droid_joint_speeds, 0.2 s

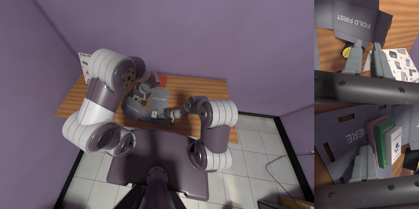R joints -10 47 82 42 93 50 -80, 349 32 736, 1 77 -63, 0 63 77, 0. L joints -20 -3 49 101 -38 52 49, 349 200 1006, -1 52 -85, 1 85 52, 20. Torso joints 738. Base. Camera 5 9 1595, 47 7 -88, 15 -99 0

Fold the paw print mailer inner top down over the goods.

[0.00, 0.00, 0.00, 0.00, 0.00, 0.00, 0.00, 1.00, 0.00, 0.00, 0.00, 0.00, 0.00, 0.00, 0.00, 0.79, 0.000, 0.000, 0.000, 0.00]
